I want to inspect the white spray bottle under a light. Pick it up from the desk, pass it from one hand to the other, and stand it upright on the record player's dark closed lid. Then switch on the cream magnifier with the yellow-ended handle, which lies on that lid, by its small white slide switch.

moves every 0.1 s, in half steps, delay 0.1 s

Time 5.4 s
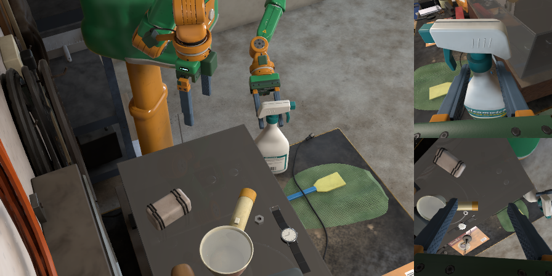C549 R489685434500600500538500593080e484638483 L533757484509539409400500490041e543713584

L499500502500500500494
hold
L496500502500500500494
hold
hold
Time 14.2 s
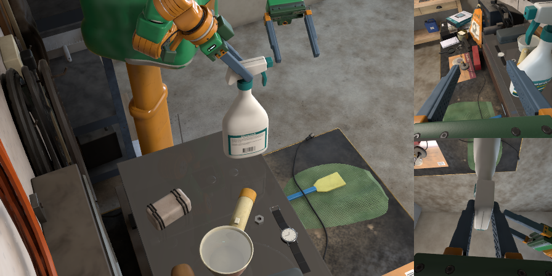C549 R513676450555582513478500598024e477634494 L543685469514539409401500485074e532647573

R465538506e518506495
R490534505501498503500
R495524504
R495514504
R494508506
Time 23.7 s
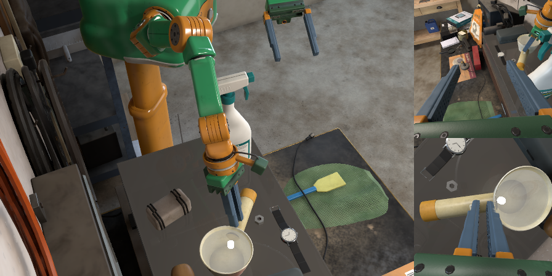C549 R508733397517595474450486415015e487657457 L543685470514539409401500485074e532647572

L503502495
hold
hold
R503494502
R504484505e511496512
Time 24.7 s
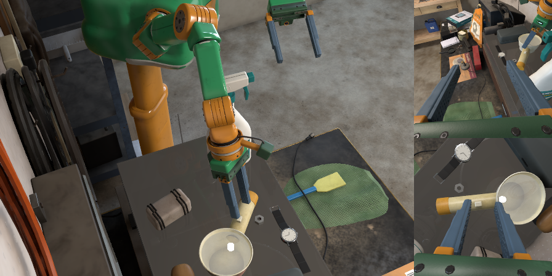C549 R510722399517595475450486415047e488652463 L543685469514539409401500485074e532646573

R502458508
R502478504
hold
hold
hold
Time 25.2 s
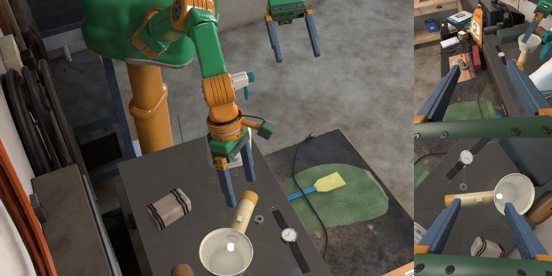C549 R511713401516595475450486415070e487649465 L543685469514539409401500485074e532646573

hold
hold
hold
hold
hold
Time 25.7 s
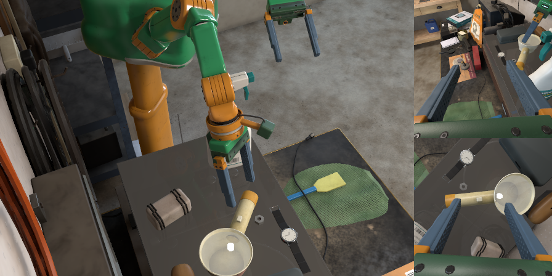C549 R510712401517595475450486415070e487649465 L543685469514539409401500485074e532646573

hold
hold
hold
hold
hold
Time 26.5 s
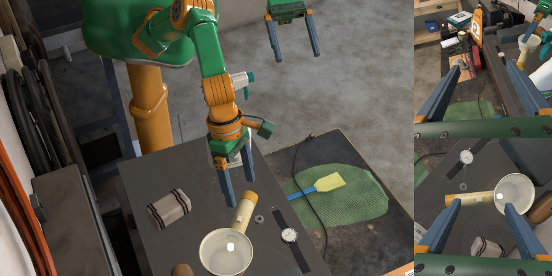C549 R510712401517595475450486415070e487649465 L543685469514539409401500485074e532646573

done
